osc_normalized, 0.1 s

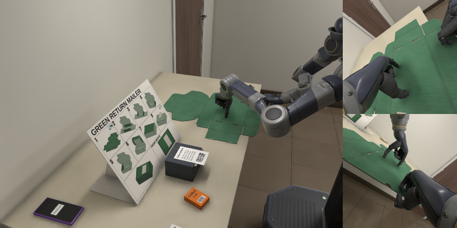R 377 -46 -2, 43 0 -90, 90 1 43, 6, tips 16 31 107, 18 60 110, 6 44 71, -10 41 63, -21 39 56. L 539 25 16, 1 0 -100, -34 94 0, 50, tips 13 -4 124, 15 -94 126, 6 -44 74, -10 -40 66, -21 -39 60. Base. Camera 337 1265 742, 32 -79 -51, -93 -36 -2

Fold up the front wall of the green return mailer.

[0.000, 0.000, 0.000, 0.000, 0.000, 0.000, 0.27, -0.006, -0.051, 0.018, -0.008, 0.051, 0.012, 0.000, 0.000, 0.000, 0.000, 0.000, 0.000, 0.000, 0.000, 0.000, 0.002, 0.001, -0.005, 0.000, 0.000, 0.000, -0.29, 0.005, 0.007, 0.000, 0.000, 0.000, 0.000, 0.000, 0.000, 0.000, 0.000, 0.000, 0.000, 0.000, 0.000, 0.000, 0.000, 0.000, 0.000]
